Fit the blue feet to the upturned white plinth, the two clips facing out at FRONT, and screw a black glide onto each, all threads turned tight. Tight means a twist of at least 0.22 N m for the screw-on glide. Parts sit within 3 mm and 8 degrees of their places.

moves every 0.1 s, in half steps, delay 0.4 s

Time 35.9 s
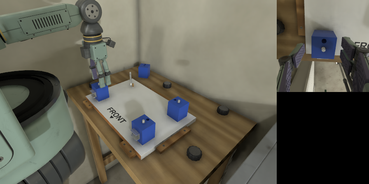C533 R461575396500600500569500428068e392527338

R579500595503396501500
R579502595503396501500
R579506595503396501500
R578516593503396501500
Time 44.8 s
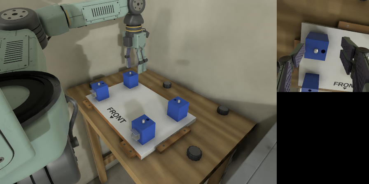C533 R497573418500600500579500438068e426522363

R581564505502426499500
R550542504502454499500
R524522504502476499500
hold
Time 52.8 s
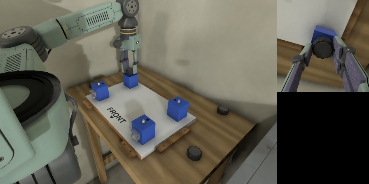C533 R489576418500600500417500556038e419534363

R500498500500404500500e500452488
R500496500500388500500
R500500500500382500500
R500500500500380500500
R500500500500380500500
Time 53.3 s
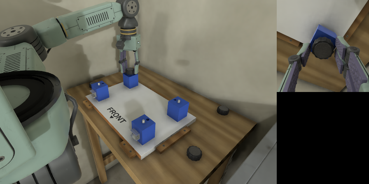C533 R489576418500600500409500540047e419532363

R500498500500380500500e500488496
R500500500500380500500
R500500500502382499500
R500500500502380499500
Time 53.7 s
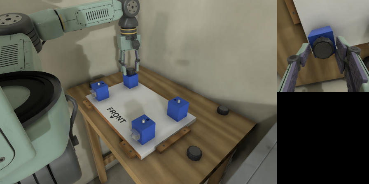C533 R489576418500600500413500450049e420525361

R499500498500382500500
R500500500500378500500
R500500500500380500500e502488496
R500500500500384500500e498512504
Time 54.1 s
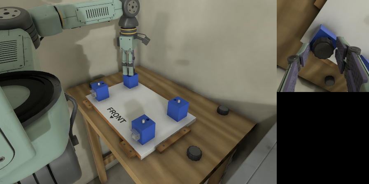C533 R489576418500600500485500401049e420522360

R500500500500380500500e498512504
R501500502502380499500
R500500500500378500500e499498498
R500500500500382500500e498504501
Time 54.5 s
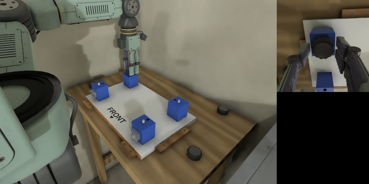C533 R489576418500600500558500419049e421517359

R500500500500382500500e500500500
R500500500500380500500e498504501
R500500500500378500500
R500500500500380500500e498504501
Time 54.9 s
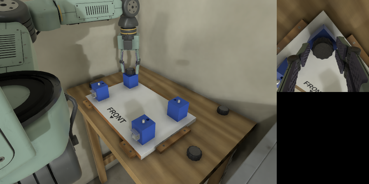C533 R489576418500600500600500505049e421518359

R500500500500382500500e498506501
R500500500500398500500
R500500500500420500483
R500498500500470500500
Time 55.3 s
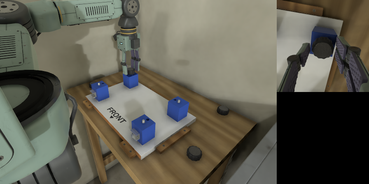C533 R489576418500600500559500581049e421518359

R500500500500522500500
R500502500500572500500
R500502500500604500500
R500502500500616500500
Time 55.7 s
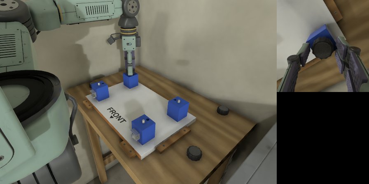C533 R489576418500600500488500599048e421517359

R501502502500620500500e493532507
R501502502500620500492
R501502502500616500500
R501502502500618500500
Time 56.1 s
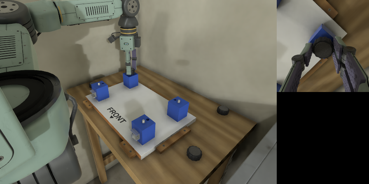C533 R489576417500600500519500598038e420519359

R501502502500616500500
R501502502500620500500
R501502502500616500500
R501502502500618500500
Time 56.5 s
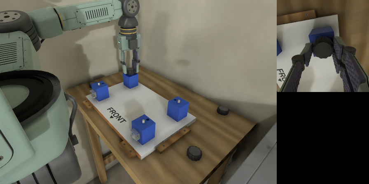C533 R489576417500600500593500537038e419525361

R501502502500620500500
R502502499500618500500
R502502499500618500500e500500500
R502502499500616500500
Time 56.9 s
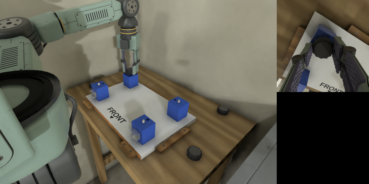C533 R489576417500600500589500454038e419529362

R500502500500616500500e501504502
R500502500500618500500
R502502499500618500500
R502502499500618500500e501488497
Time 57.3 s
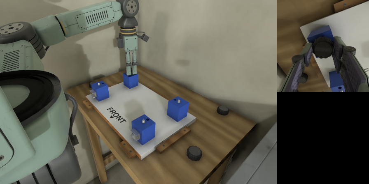C533 R489576418500600500521500402038e419531363

R500502500500616500500
R500502500500616500500
R500502500500618500500
R500502500500616500500
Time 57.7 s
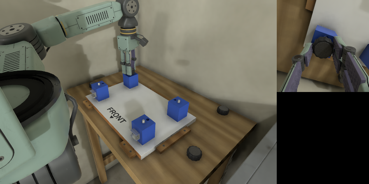C533 R489576418500600500438500421038e419532363

R500502500500612500500
R500502500500582500500
R500502500500542500511
R500502500500484500500
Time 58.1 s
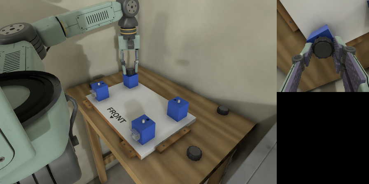C533 R489576418500600500400500496038e419532363

R500502500500436500500
R500502500500404500500
R500502500500388500500
R500500500500380500500
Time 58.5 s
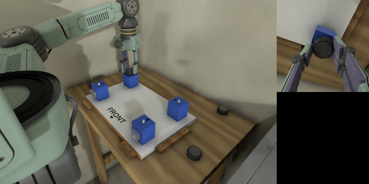C533 R489576418500600500415500553038e420534363

R500498500500380500500
R498498501500380500500
R498500501500382500500
R500500500500380500500
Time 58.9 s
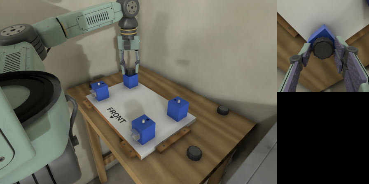C533 R489576418500600500400500493047e419532363

R500500500500380500500
R500500500500378500500
R500500500500382500500
R500500500500382500500
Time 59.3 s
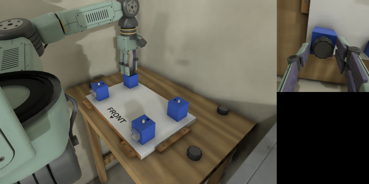C533 R489576418500600500443500418049e419528362

R500500500500380500500
R500500500500380500500
R500500500500380500500
R500498500500382500500e500488496
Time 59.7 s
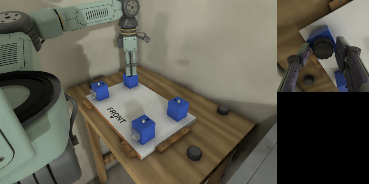C533 R489576418500600500517500402049e420524361

R500498500500380500500e499496498
R500500500500380500500e501494497
R500502500500382500500e498506501
R500500500500380500500
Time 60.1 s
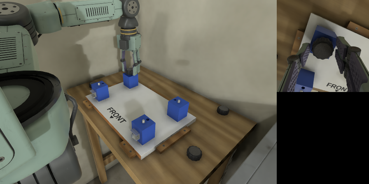C533 R489576418500600500592500461049e421519359

R500500500500378500500e498504501
R500500500500382500500e498506501
R500500500500382500500
R500500500500398500500
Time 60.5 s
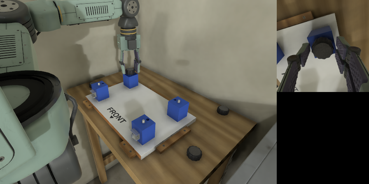C533 R489576418500600500588500547049e420518359

R502498499500416500500
R500500500500450500500
R500500500500482500500
hold
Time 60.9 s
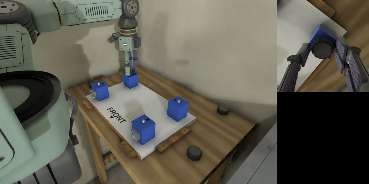C533 R489576418500600500519500598049e420518359

hold
R500500500500520500483
R500500500500544500500e493518504
R500500500500576500500
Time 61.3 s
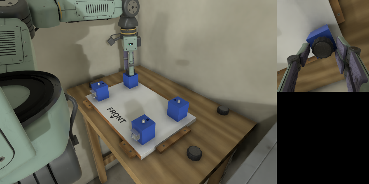C533 R489576418500600500479500598049e421515358

R500500500500602500500
R500502500500612500500
R500502500500614500500
R500502500500618500491
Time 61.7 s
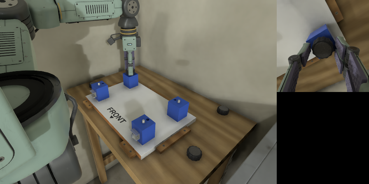C533 R489576418500600500494500600043e421516358

R500502500500620500500
R501502502500618500500
R501502502500618500500
R501502502500616500500
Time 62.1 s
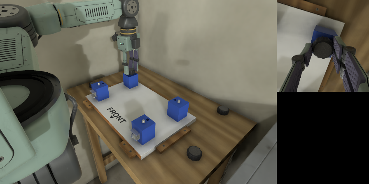C533 R489576417500600500567500574038e420521360

R501502502500618500500
R501502502500618500500
R501502502500618500500
R501502502500618500500
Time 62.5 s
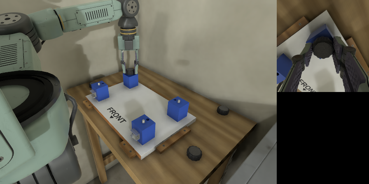C533 R489576417500600500600500495038e419526361

R500502500500620500500
R502502499500616500500e500500500
R502502499500616500500e498492497
R502502499500618500500
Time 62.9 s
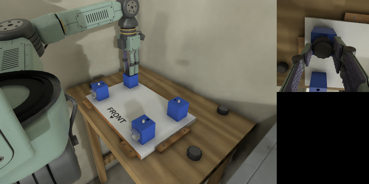C533 R489576417500600500561500421038e419530362

R500502500500618500500
R500502500500616500500
R502502499500618500500e498492497
R502502499500618500500
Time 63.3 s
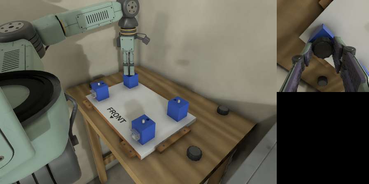C533 R489576418500600500478500403038e419530363

R500502500500618500500
R500502500500616500500
R500502500500610500500
R500502500500582500500
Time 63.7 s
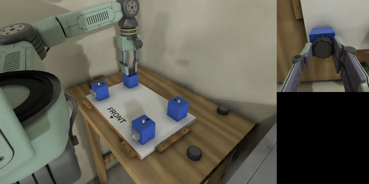C533 R489576418500600500411500454038e419531363

R500502500500540500511
R500502500500486500500
R500502500500438500500
R500498500500404500500
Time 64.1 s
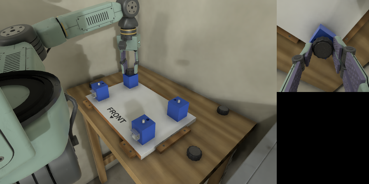C533 R489576418500600500407500538038e419533363

R500498500500388500500
R500500500500382500500
R500500500500380500500
R500500500500380500500
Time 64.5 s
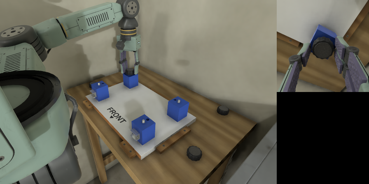C533 R489577418500600500409500541045e419533363

R500500500500380500500e496476490
R500500500502382499500
R499500498500380500500
R500500500499380498500
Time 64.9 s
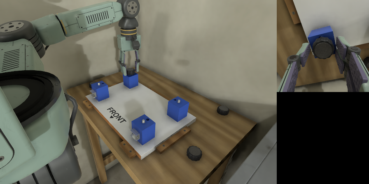C533 R489576418500600500413500450049e419530362

R498500501500380500500
R498500501500382500500
R500498500500382500500
R500498500500380500500
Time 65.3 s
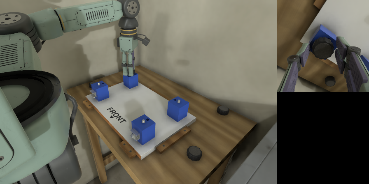C533 R489576417500600500484500401049e420525361

R502500499500382500500e501494497
R500500500502382499500e497502499
R500500500500380500500
R500500500500378500500e500500500
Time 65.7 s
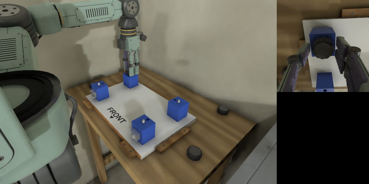C533 R489576418500600500567500426049e420520360

R502500499500380500500
R500502500500380500500e498504501
R500498500500380500500e499508503
R500500500500382500500
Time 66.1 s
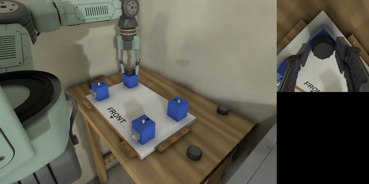C533 R489576418500600500600500505049e420518359

R500500500500382500500e499498498
R500500500500398500500e498510504
R500502500500420500483
R500500500500488500500
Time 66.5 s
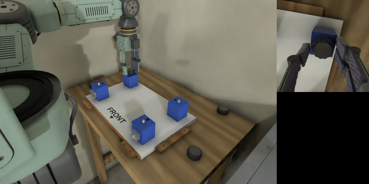C533 R489576417500600500559500580049e420519359

R500498500500554500500
R500500500500594500500
R500502500500614500500
R500502500500618500500
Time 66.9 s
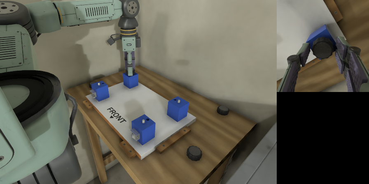C533 R489577418500600500488500599048e420519359

R500502500500618500491
R500502500500620500500
R500502500500622500500
R500502500500620500500
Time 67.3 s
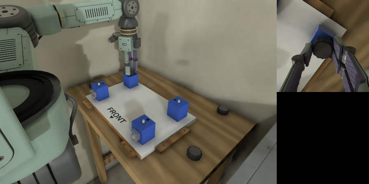C533 R489576418500600500545500589038e420522360

R500502500500622500500
R500502500500620500500
R500502500500618500500e503524508
R500502500500620500500
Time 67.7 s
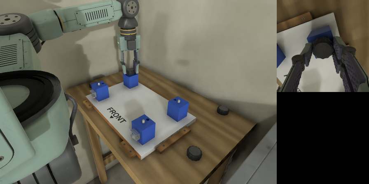C533 R489576418500600500598500522038e419526361

R500502500501622502500
R500502500501618502500e502490499
R500502500500620500500
R500502500500620500500
